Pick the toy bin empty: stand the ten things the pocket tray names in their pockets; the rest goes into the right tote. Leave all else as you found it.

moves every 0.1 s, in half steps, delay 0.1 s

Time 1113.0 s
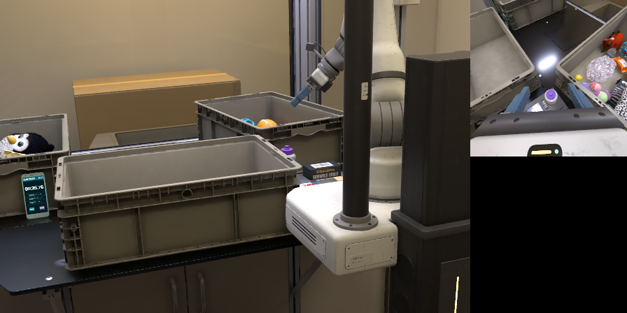C516 R539588682430570516523500597078e580487600

hold
hold
hold
hold
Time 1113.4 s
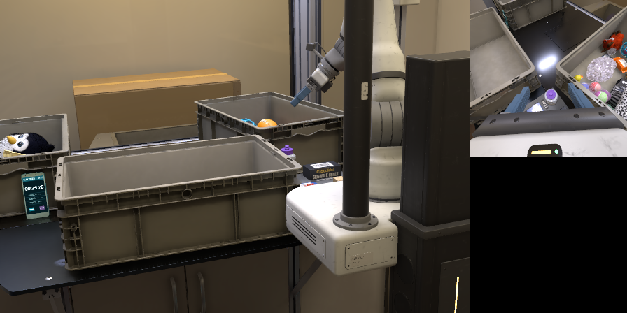C516 R539588682430570516523500597078e580487600

done
